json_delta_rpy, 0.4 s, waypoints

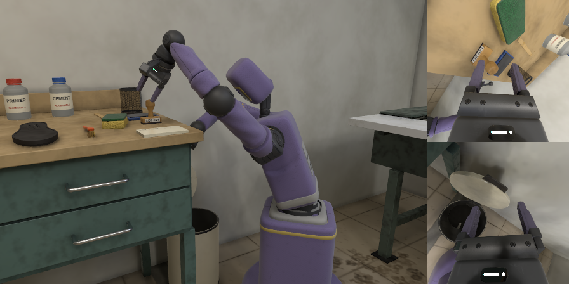R 525 -156 676, 59 -49 -64, -8 -83 56, 68. L 473 245 961, 56 -6 -83, 82 -9 56, 47. Camera 7 1115 1044, 27 -93 -24, -96 -28 0

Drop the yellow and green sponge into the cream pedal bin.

{"right": {"position": {"x": 0.0, "y": 0.1, "z": -0.1}}, "left": {"position": {"x": 43.5, "y": 34.8, "z": -26.6}, "rotation": {"roll": -8.9, "pitch": -4.7, "yaw": 25.8}}}
